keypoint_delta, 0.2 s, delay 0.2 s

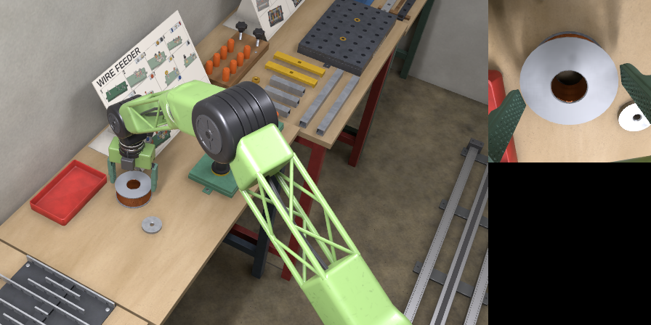R -181 1299 1138, 0 100 0, 98 0 -19, 104. Base. Camera 1352, 7 72 69, 100 -9 0

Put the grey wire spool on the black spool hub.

R500510500 B500500500
